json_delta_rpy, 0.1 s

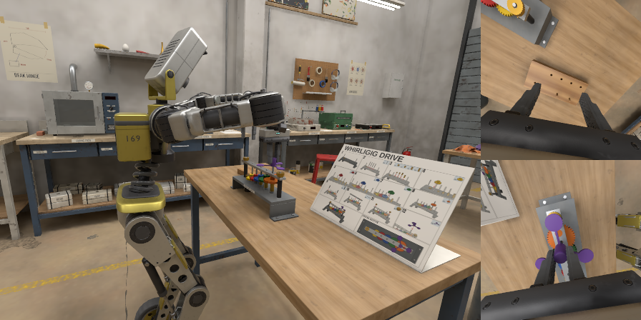R 428 -191 203, 1 0 -100, -100 -3 -1, 20. L 499 199 243, 0 0 -100, -33 94 0, 70. Base. Camera -63 -1003 407, 39 90 -22, 92 -39 2

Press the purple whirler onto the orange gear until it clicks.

{"right": {"position": {"x": 0.0, "y": 0.0, "z": 5.0}, "grip": 0.01}}
